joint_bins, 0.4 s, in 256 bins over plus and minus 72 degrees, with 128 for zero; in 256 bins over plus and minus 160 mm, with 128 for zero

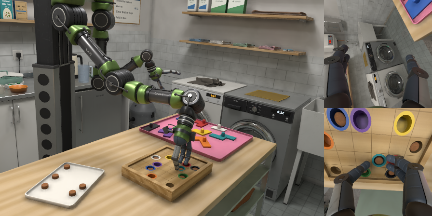R joints 21 44 50 -40 -92 -92, 649 -511 56, 0 0 -100, 35 94 0, 36, tips 0 -27 145, 12 26 146, -12 27 147. L joints 5 -8 138 -2 -106 5, 519 271 194, 88 16 -44, -44 -8 -90, 126, tips 0 75 145, 12 -74 147, -12 -74 147. Torso joints 661. Base. Camera 685 -1443 548, -12 95 -29, 99 15 7

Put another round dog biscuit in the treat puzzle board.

137 106 167 129 123 107 85 128 127 128 128 128 128 128 128 128 128 128 128 128 128 128 255 128 128 128 128 128 128 128 128 128 128 128 128 128
